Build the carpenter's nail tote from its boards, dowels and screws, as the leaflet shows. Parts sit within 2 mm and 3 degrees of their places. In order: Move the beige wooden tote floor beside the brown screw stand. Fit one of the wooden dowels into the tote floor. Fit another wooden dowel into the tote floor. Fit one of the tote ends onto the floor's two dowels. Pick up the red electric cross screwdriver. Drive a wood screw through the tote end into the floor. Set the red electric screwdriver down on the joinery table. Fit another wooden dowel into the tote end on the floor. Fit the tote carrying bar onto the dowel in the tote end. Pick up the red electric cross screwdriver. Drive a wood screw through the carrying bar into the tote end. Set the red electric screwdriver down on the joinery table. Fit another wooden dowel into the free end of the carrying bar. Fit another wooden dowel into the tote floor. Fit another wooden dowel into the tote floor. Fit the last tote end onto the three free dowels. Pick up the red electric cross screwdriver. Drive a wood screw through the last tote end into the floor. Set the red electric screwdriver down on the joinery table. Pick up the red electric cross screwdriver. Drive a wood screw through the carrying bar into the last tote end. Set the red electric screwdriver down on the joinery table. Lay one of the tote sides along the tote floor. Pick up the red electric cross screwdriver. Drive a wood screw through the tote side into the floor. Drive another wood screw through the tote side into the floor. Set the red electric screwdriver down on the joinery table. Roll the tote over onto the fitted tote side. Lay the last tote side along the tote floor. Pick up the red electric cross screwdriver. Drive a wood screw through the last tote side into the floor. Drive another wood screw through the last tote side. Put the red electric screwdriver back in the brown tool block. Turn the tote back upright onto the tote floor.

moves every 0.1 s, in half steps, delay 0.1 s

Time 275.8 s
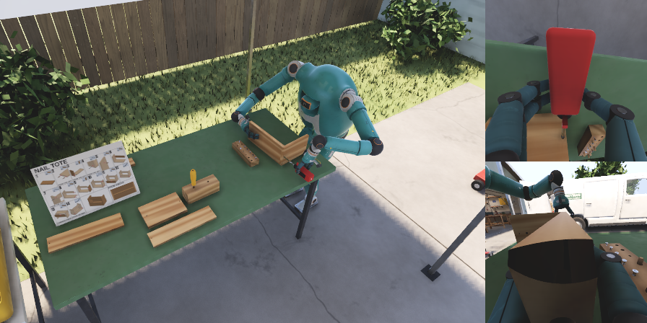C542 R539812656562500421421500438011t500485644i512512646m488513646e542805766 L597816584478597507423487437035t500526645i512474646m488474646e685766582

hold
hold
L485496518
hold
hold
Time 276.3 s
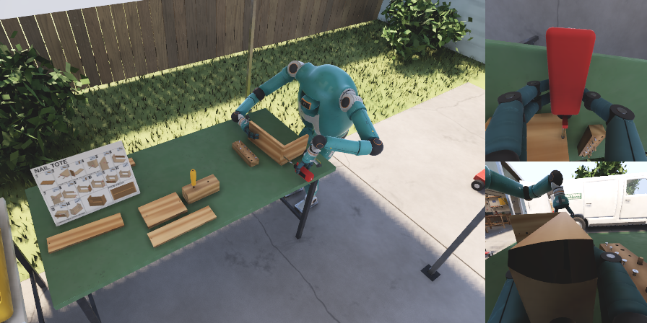C542 R539812656562500421421500438011t500485644i512512646m488513646e542805766 L597816584478597507423487437035t500526645i512474646m488474646e685766582

hold
hold
hold
L485496518
hold
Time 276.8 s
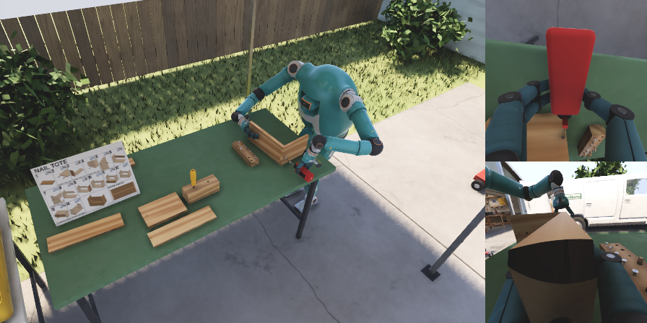C542 R539812656562500421421500438011t500485644i512512646m488513646e542805766 L597816584478597507423487437035t500526645i512474646m488474646e684766582

hold
hold
hold
L485494518
hold
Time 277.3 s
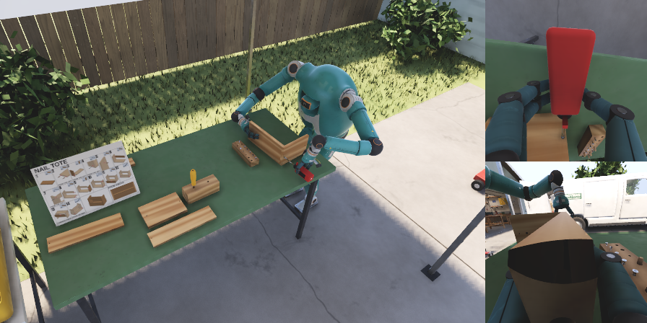C542 R539812656562500421421500438011t500485644i512512646m488513646e542805766 L597816584478597507423487437035t500526645i512474646m488474646e684766582

hold
hold
L487496518
hold
hold
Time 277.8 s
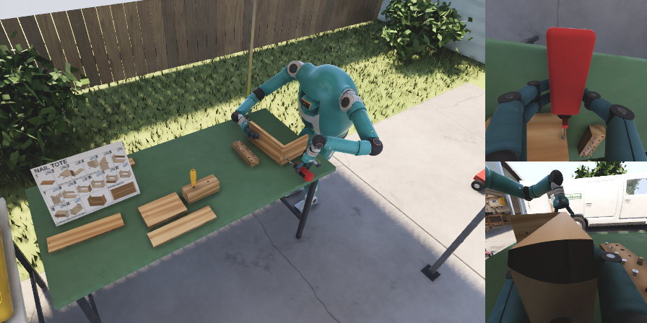C542 R539812656562500421421500438011t500485644i512512646m488513646e542805766 L597816584478597507423487437035t500526645i512474646m488474646e684766582

hold
hold
hold
hold
hold
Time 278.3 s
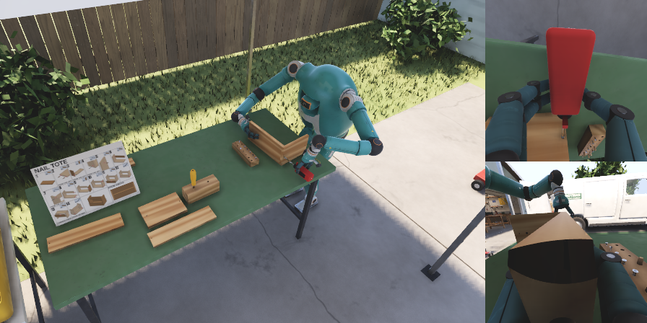C542 R539812656562500421421500438011t500485644i512512646m488513646e542805766 L597816584478597507423487437035t500526645i512474646m488474646e684766582

hold
hold
hold
hold
hold
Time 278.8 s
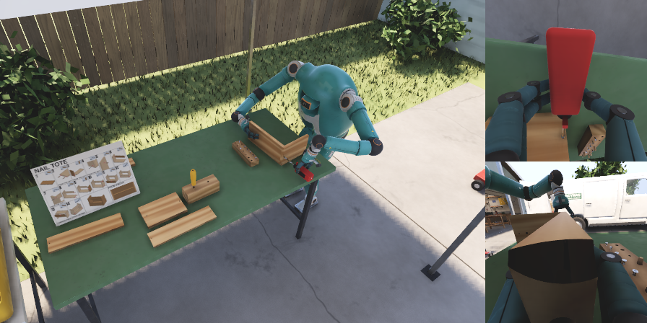C542 R539812656562500421421500438011t500485644i512512646m488513646e542805766 L597816584478597507423487437035t500526645i512474646m488474646e684766582

hold
hold
hold
hold
hold
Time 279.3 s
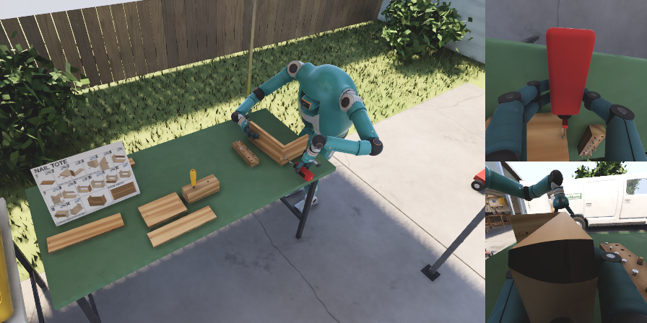C542 R539812656562500421421500438011t500485644i512512646m488513646e542805766 L597816584478597507423487437035t500526645i512474646m488474646e684766582

hold
hold
R517500485 L485496518
hold
hold
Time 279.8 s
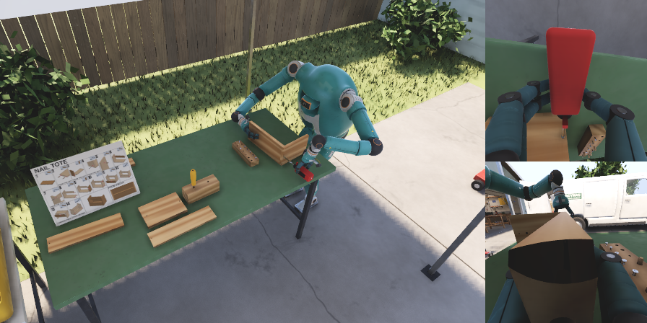C542 R539812655562500421421500438011t500485644i512512646m488513646e542805766 L597816584478597507423487437035t500526645i512474646m488474646e684766582

R519500483 L485496518
hold
hold
hold
hold
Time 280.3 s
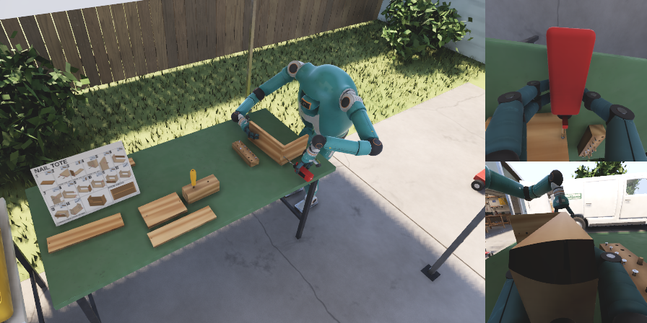C542 R539812655562500421421500438011t500485644i512512646m488513646e542805765 L597816584478597507423487437035t500526645i512474646m488474646e684766582

L484496520
hold
hold
hold
hold
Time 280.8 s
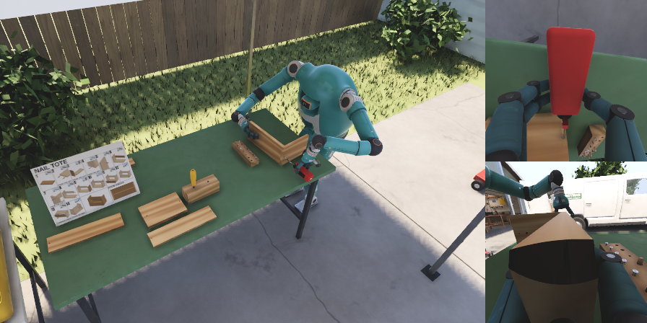C542 R539812655562500421421500438011t500485644i512512646m488513646e542805765 L597816584478597507423487437035t500526645i512474646m488474646e684766582

hold
hold
hold
L484494520
hold
